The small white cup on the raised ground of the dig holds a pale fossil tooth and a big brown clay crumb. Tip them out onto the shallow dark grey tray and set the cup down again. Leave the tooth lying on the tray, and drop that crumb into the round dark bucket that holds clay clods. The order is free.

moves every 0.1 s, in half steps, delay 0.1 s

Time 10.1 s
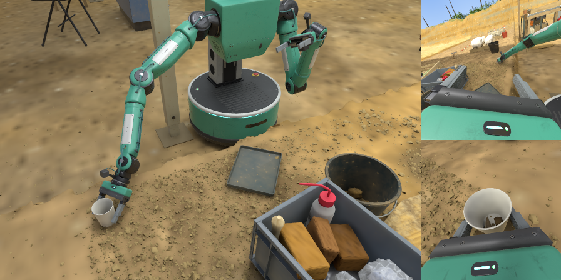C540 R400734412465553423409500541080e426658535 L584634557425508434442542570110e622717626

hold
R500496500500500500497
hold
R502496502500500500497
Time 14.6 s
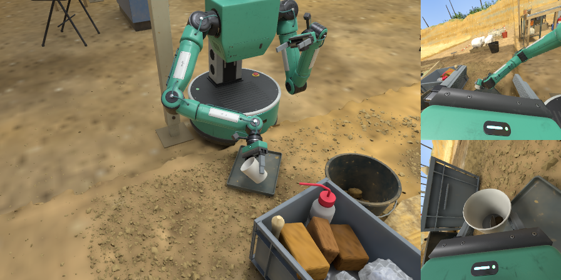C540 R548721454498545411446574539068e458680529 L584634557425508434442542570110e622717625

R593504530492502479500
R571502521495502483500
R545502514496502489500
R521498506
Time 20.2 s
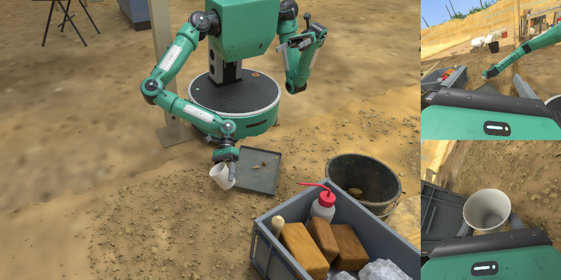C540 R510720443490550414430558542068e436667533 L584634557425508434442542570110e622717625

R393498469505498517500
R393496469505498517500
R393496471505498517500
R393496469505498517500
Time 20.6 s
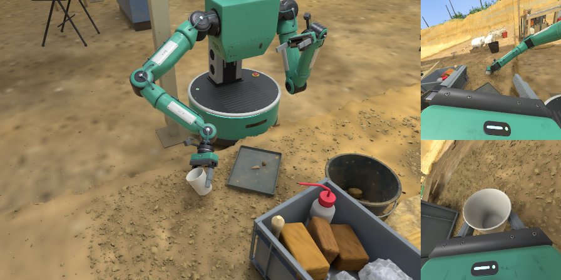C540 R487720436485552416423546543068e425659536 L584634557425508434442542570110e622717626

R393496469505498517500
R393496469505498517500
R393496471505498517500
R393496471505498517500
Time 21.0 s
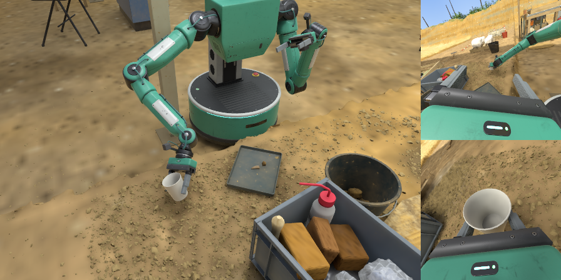C540 R464720430479553418417534543068e419654540 L584634557425508434442542570110e622717626

R393496471505498515500
R391494469505498517500
R393496469505498517500e496486499
R393496469505498517500e499486496
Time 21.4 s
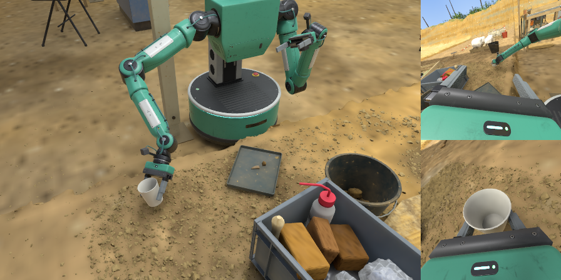C540 R441720423474554420412522543068e415650542 L584634557425508434442542570110e622717626

R393496471505498517500
R393496471505498517500
R399500472505498515500
R408510474505498515500
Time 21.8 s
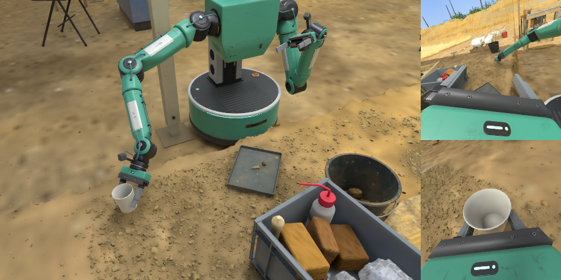C540 R418720417469554422410509542068e415648541 L584634557425508434442542570110e622717625

R427530481502498512500
R449546487501500506500
R470552493
R487546496500500502500
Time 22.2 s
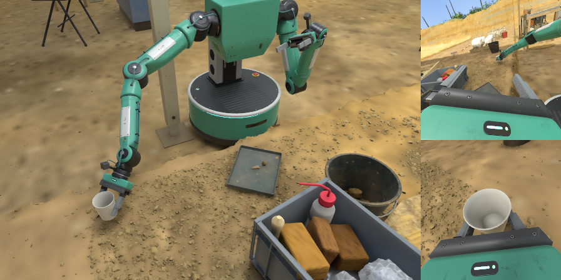C540 R402726412465553423409501541068e421653537 L584634557425508434442542570110e622717625

R496530501
R498516502
hold
hold
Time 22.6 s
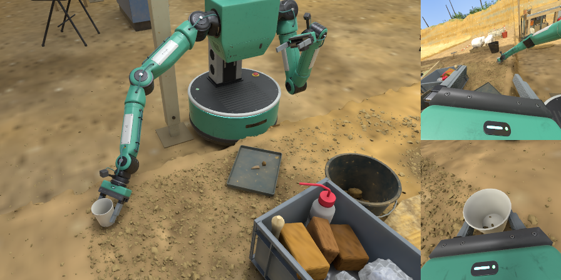C540 R400734412465553423409500541068e426658535 L584634557425508434442542570110e622717625

hold
R502500502500500500540
R502500502500500500540
R502500502500500500535
hold
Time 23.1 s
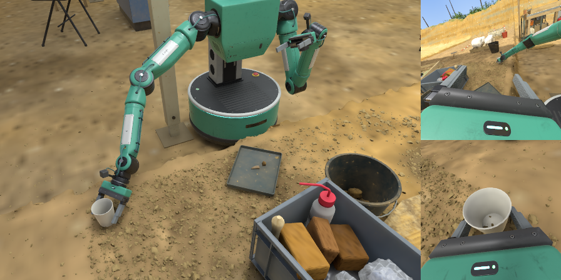C540 R400735412465553423409500541096e426659535 L584634557425508434442542570110e622717625

hold
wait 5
R502494502
hold
hold
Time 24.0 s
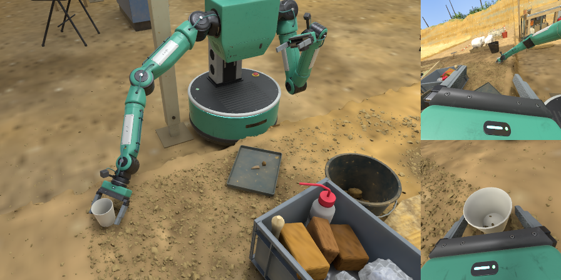C540 R400734412465553423409500541109e426658535 L584634557425508434442542570110e622717625

hold
R504484509
R510470521
R517448539
R530438553500498500500
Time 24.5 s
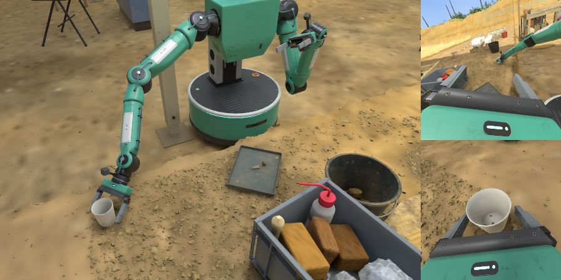C540 R401731415465553423409500541109e418653540 L584634557425508434442542570110e622717625

R545440559502496500500
R563454557504492501493
R583474554506486501500
R597490549508482501495
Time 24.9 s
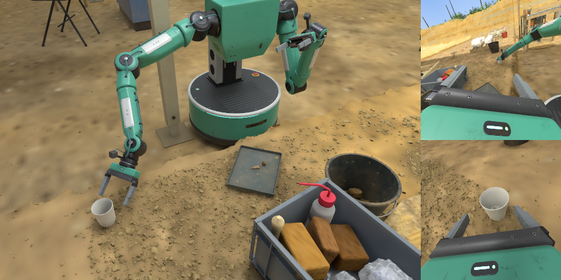C540 R410721425467554422408499539102e409645547 L584634557425508434442542570110e622717626

R604500548510480500500
R606500548510480500495
R606500548510480500500
R604500546510480500495
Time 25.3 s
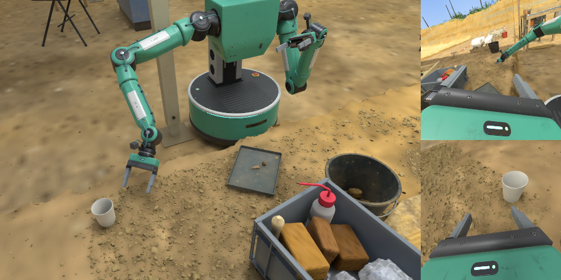C540 R431720435477559422403497526092e406641550 L584634557425508434442542570110e622717625

R604500546508480501500e505496493
R604500548508482501495
R604502548510482500500
R604502548510480500495
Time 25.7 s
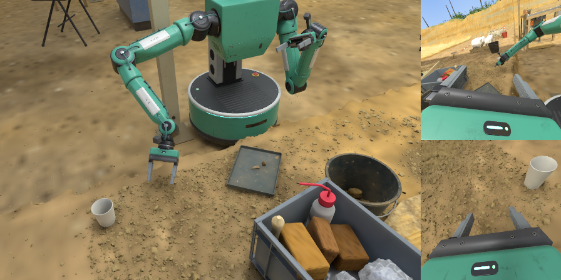C540 R453720445488563424401495512082e406641549 L584634557425508434442542570110e622717626

R607500550508480501500
R605500550508480501495
R604502548510480500500
R604502548510480500495
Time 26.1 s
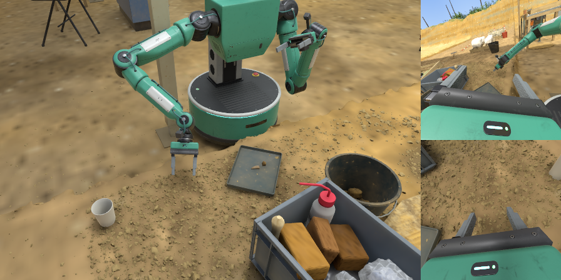C540 R475721455498568427400494498072e409643546 L584634557425508434442542570110e622717626

R604500548508482501500
R605500550508482501495
R605500550510480500500e541518466
R603500550510480500495e543516466
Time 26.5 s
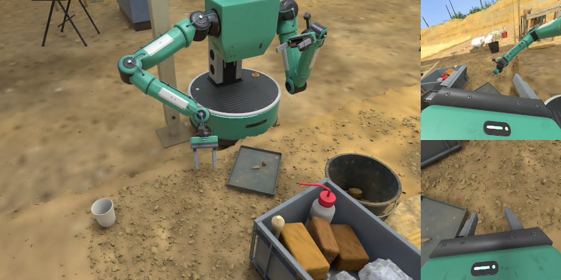C540 R498721464507573432401495484062e415648541 L584634557425508434442542570110e622717626

R603500550508480501500e548520465
R603502550508480501495
R605500550510482500500
R605500550510482500495
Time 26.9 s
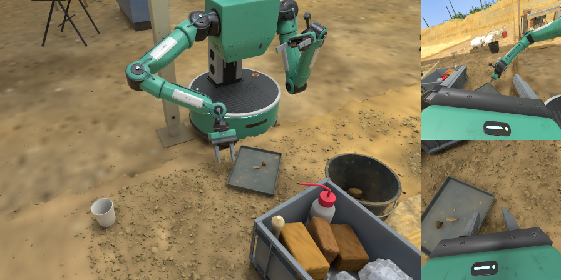C540 R519722475516577439405496469052e425652534 L584634557425508434442542570110e622717626

R605500550510480500500
R603500550508480501495
R597500549508482501500
R590500545508484501500
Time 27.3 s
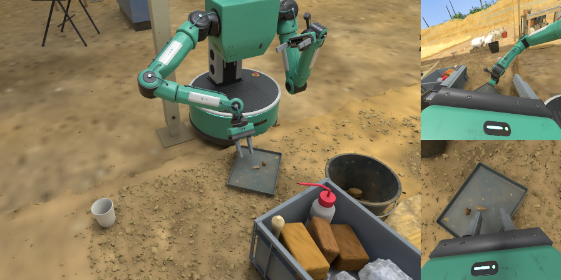C540 R542722485524582447410498456042e438657526 L584634557425508434442542570110e622717625

R567498532506488501500
R542498521504492499500
R520498511502496500500
hold
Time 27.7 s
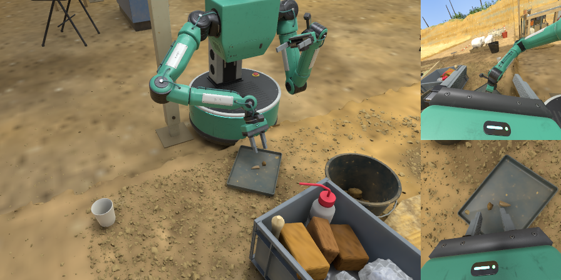C540 R556723492528584453414500448042e449660522 L585634557425508434442542570110e622717625

hold
hold
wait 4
R500500500
hold
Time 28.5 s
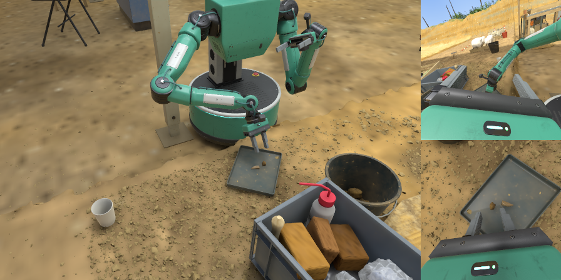C540 R557722492528584454415500448042e449661522 L585634557425508434442542570110e622717625

hold
hold
R498502500504504501495
R496506499511508504487
R491510496520514507500
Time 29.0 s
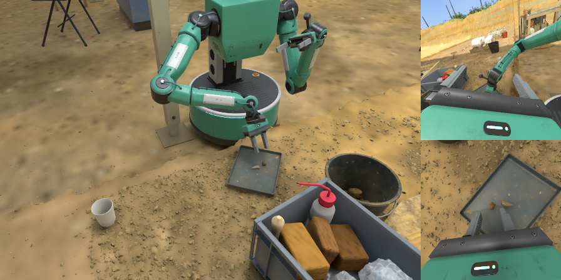C540 R557723492528585455414500448039e450661522 L584634557425508434442542570110e622717625

R489514494524518510493
R486516492526520511500
R489514494528520511492
R487514494528520511500
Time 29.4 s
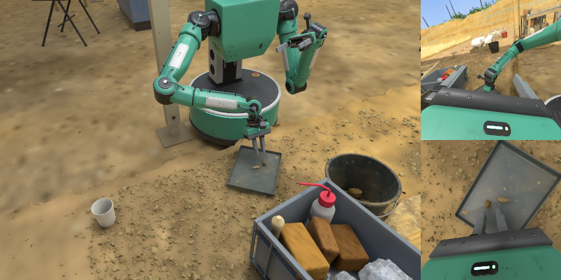C540 R555726490517593466409502459022e453660520 L584634557425508434442542570110e622717625

R489514494528520511494
R489514494528520511500
R489514494526520509493
R491518496524518510500
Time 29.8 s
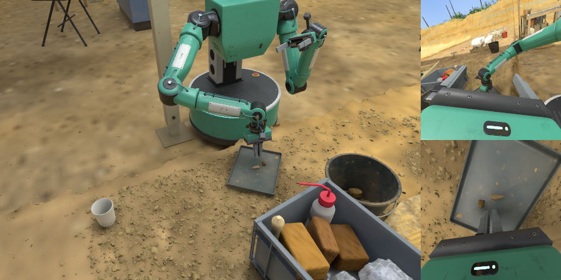C540 R552730489506599485403502474007e459661519 L584634557425508434442542570110e622717625

R491524496522514508500
R497534494513508504500
R497540494504504501500
R499530496
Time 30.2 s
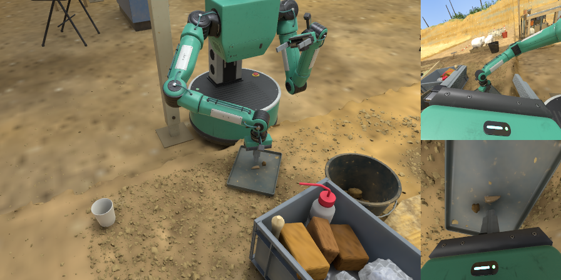C540 R550736488500600500401500484000e463663519 L585634557425508434442542570110e622717625

R500516498e508502499
hold
hold
hold
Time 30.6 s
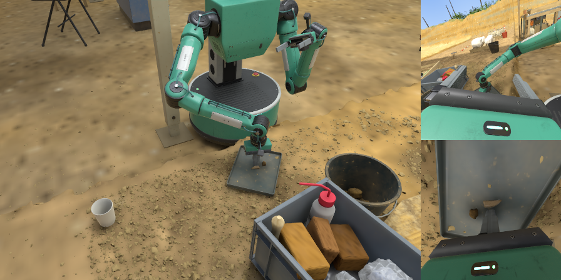C540 R550740487500600500401500485000e464664519 L584634557425508434442542570110e622717625

R502500498
R501496494
R503492485
R504488477
R505484473
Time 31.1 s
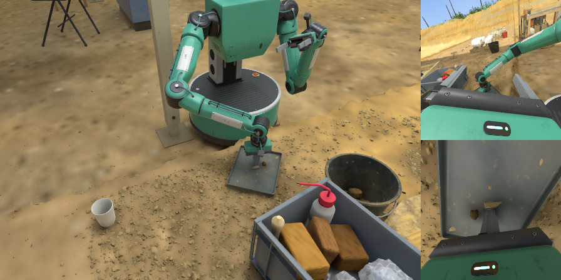C540 R551739485500600500401500485000e465664518 L585634557425508434442542570110e622717625

R505484471
R506490468
R506496468
R506498466
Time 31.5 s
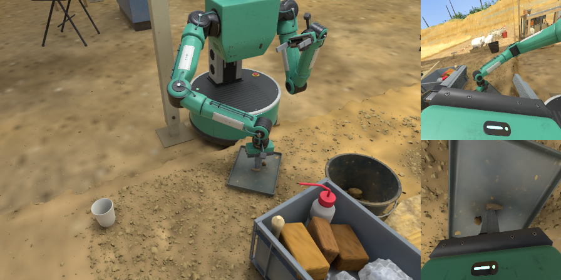C540 R551737479500600500401500485000e468663517 L584634557425508434442542570110e622717625

R504498467
R505488475
R505478485498498498510
R504468499491494496508
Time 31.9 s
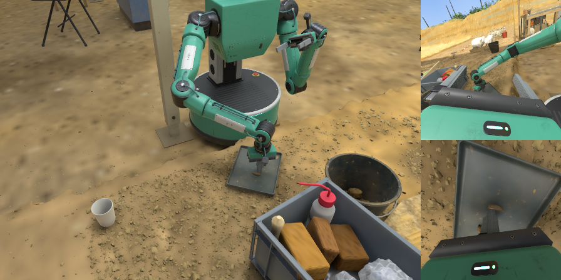C540 R552736473500600500401500485000e472662516 L584634557425508434442542570110e622717625

R502466512483490495514
R503472526476484492500
R503478538472480491510
R502482544472480489500
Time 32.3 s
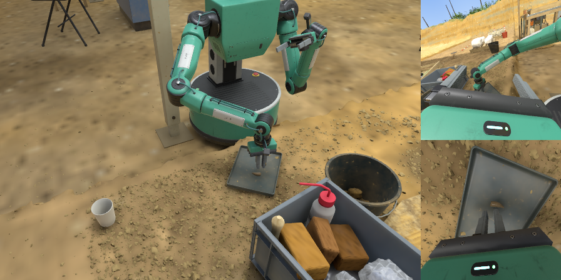C540 R553730474504599489403502477014e466660516 L585634557425508434442542570110e622717625

R502482544472480489508
R504482542472480489500
R504480544472480491508
R504480544472480491500
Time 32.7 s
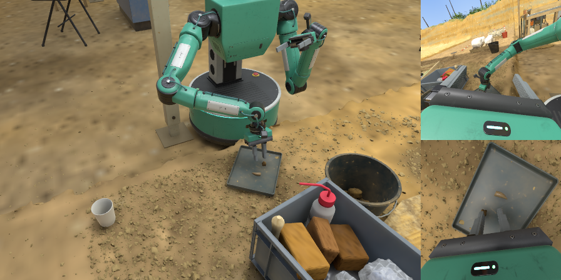C540 R554727483515594470407503463030e456659519 L585634557425508434442542570110e622717625

R504482542474480491504
R504486532480486491500
R502490522487490494500
R502494512493494497500
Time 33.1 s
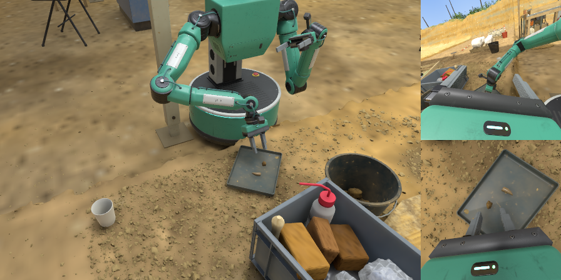C540 R555723492526586456413500450042e449660522 L584634557425508434442542570110e622717625

hold
R500498502
R500498502498500500500
hold
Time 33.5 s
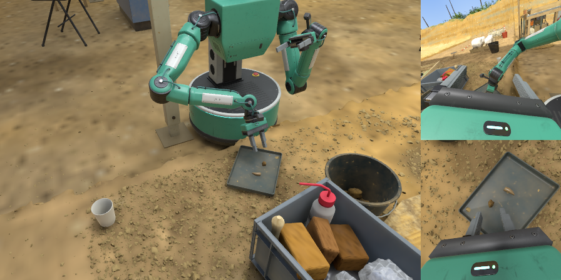C540 R555722493528584454415500448042e448660523 L584634557425508434442542570110e622717625

hold
hold
R505510493500500500496
R509524484
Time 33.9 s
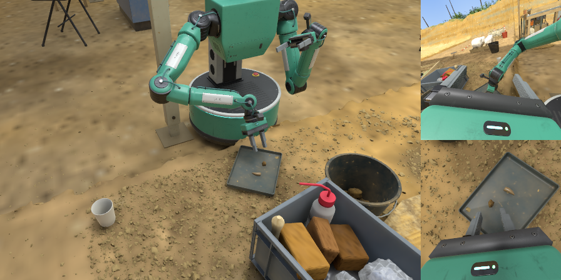C540 R555722493528584454415500448042e448660523 L584634557425508434442542570110e622717625

R516542477500500500496
R519552470e528516497
R517552472
R516542477
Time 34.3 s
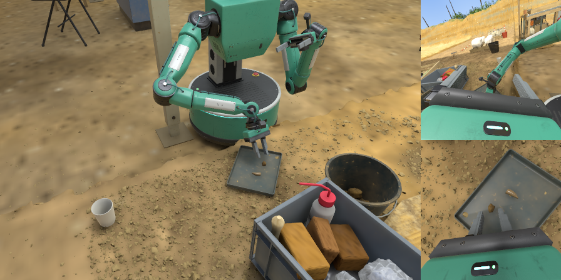C540 R558731489528584454415500448034e452663522 L585634557425508434442542570110e622717626

R509528484
R506514491500500498500
R501504496
R502500500
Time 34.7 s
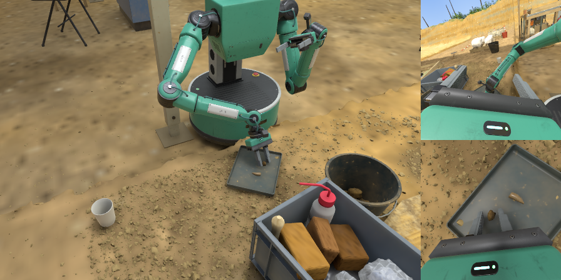C540 R561738485528584454415500448034e456666522 L584634557425508434442542570110e622717626

hold
R500498502500500500496
hold
R500498500500500500496
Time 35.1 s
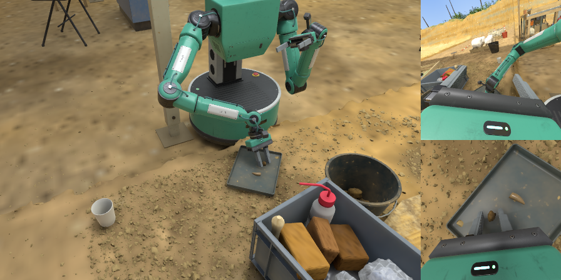C540 R561738485528584454415500448030e456666522 L585634557425508434442542570110e622717626

R500498500
R500498500500500500496
hold
R500498500500500500496
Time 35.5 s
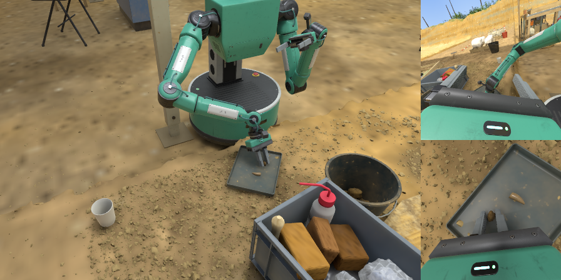C540 R561738485528584454415500448022e456666522 L585634557425508434442542570110e622717626

hold
R500498502500500500496
hold
hold
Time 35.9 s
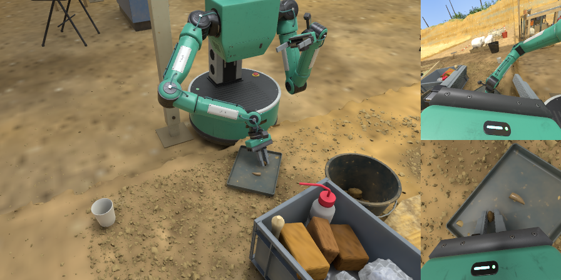C540 R561738485528584454415501448016e456666522 L585634557425508434442542570110e622717626

hold
R500488500500500500496
R498476502
R500458502
R504444497498500500500
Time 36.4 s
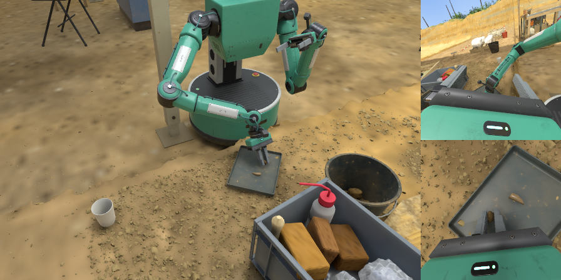C540 R561736485528584454415501448016e455665522 L584634557425508434442542570110e622717626

R516430489
R528424477498498498500
R544422465497496496500
R553420456495496497500
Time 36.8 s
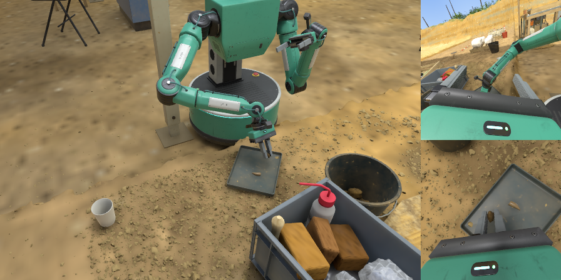C540 R564723482529584453415500447016e457660519 L585634557425508434442542570110e622717626

R558420451493498497500
R560420448493498497500
R562422450495496495500
R560422450495496495500
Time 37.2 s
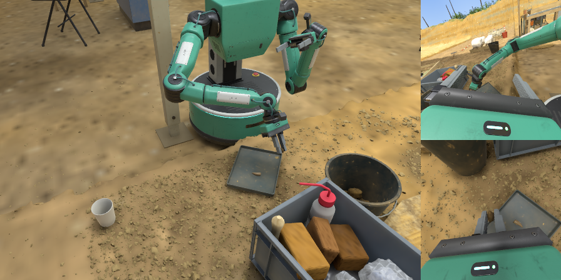C540 R575706472532581451416500446016e466654515 L585634557425508434442542570110e622717626

R560420450495496495500
R560420450493496497500
R560422450493496497500
R560422450495498495500
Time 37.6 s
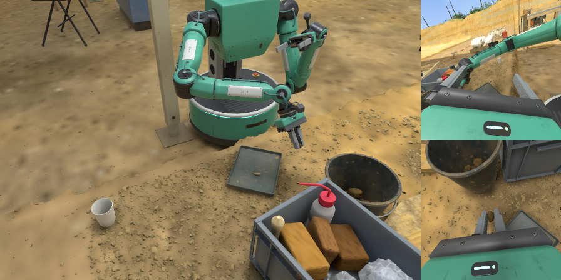C540 R588690461535579449418500443016e478647511 L585634557425508434442542570110e622717626

R560430450495498495500
R560444448495496497500
R562474448495496497500
R565504445493498495500
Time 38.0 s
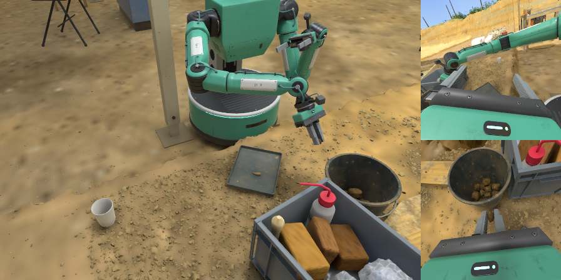C540 R601676450538576448419500441016e491640510 L585634557425508434442542570110e622717626

R567532445
R567550445495498497500
R562554448495498497500
R552550454495498497500
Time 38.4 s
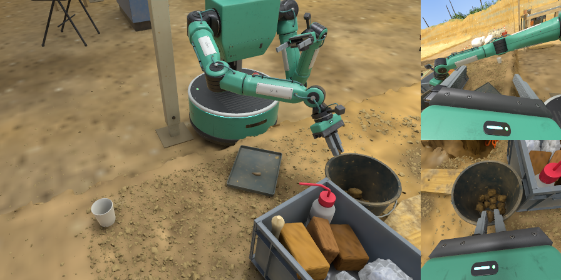C540 R615681438541574446420501440016e510642513 L585634557425508434442542570110e622717626

R539536468
R523524482
R509510492
R502504498
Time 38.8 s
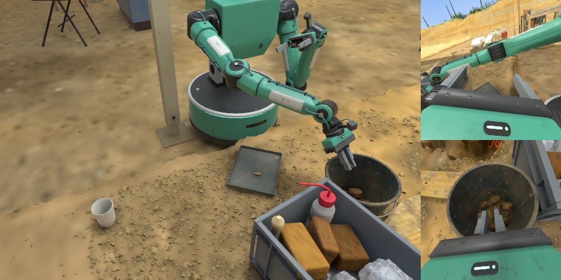C540 R623689430542572445421500439016e528643520 L585634557425508434442542570110e622717626

hold
R498498502
R498496502500500500539
hold
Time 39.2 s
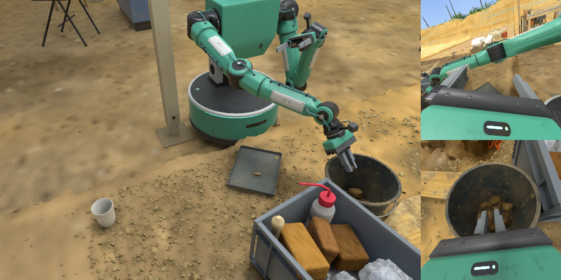C540 R624690429542572445421500439016e530643520 L585634557425508434442542570110e622717626

hold
hold
R496496503498500498512
R494484509
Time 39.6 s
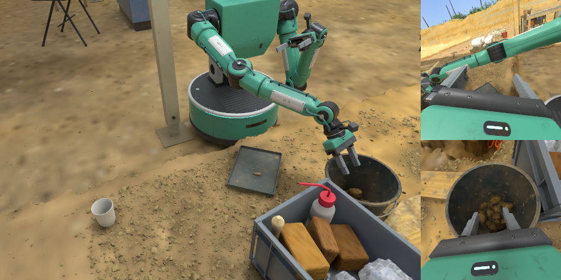C540 R624690429542572445421500439055e530643520 L585634557425508434442542570110e622717626

R485470517500500500524
R474450533
R460438548500500500517e410480462
R450438562
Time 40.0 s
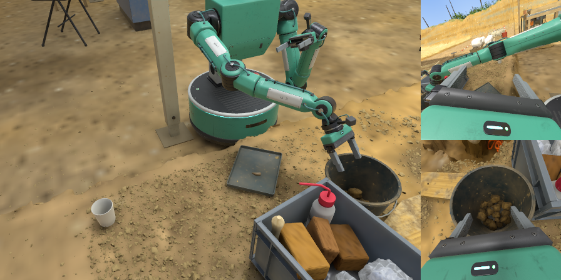C540 R621684433542572445421500439091e520643516 L585634557425508434442542570110e622717626

R447446567500500500505
R459462552
R472474534
R487488519
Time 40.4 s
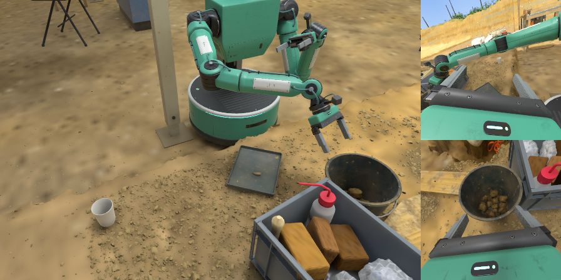C540 R611673445543571444420500439110e501639510 L585634557425508434442542570110e622717625

hold
hold
hold
hold
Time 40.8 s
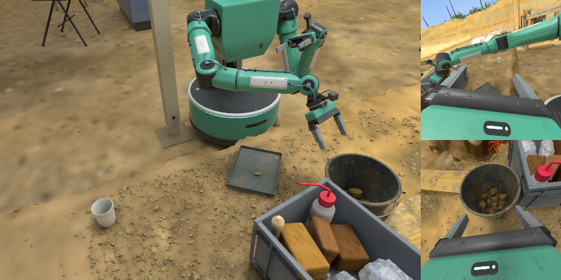C540 R610672447543572445421500439110e499639510 L585634557425508434442542570110e622717625

hold
hold
hold
hold
